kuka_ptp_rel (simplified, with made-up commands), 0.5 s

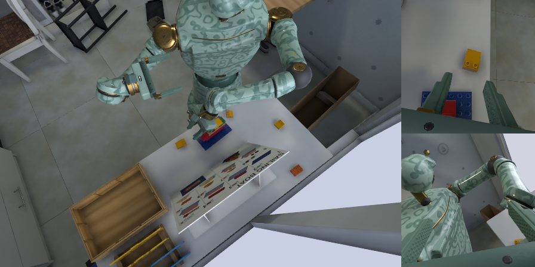R joints 76 52 -8 109 -62 101 -48, 428 -209 355, -26 96 -11, 94 22 -27, 110. L joints 121 2 -98 93 -113 57 13, 538 -178 85, 22 -56 -80, -93 -36 0, 46. Torso joints 113. Base. Camera 898 -127 942, -38 -2 -93, 11 99 -7

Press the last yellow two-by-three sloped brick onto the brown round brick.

L: PTP_REL {A1 -5.05, A2 -9.61, A3 -0.36, A4 -15.32, A5 4.12, A6 -2.20, A7 -10.27}
